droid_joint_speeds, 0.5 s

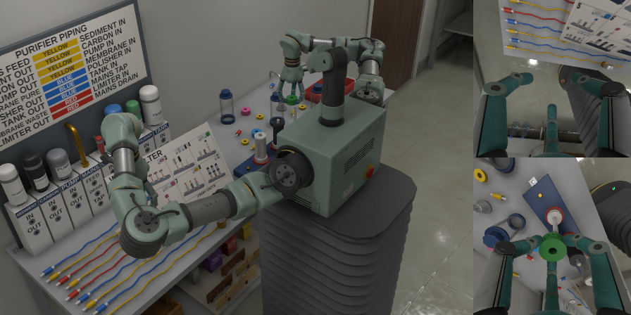R joints 91 67 -85 102 -128 118 59, 458 -407 1002, 1 0 -100, -44 90 0, 37, tips 0 -26 147, 24 14 146, -24 13 147. L joints 131 79 -106 115 -126 140 -66, 344 433 1122, 1 0 -100, 64 -77 1, 69, tips 0 43 147, 37 -21 147, -37 -21 147. Torso joints 377. Base. Camera -565 963 2017, 56 -57 -60, -74 -67 -6

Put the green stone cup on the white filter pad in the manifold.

[-0.05, 0.05, 0.01, 0.06, 0.02, -0.05, 0.02, 0.84, 0.000, 0.000, 0.000, 0.000, 0.000, 0.000, 0.000, 0.000, 0.000, 0.00, 0.00, 0.00, 0.00, 0.00, 0.00, 0.00, 0.51, 0.000, 0.000, 0.000, 0.000, 0.000, 0.000, 0.000, 0.000, 0.000, 0.000, 0.000, 0.000, 0.000]
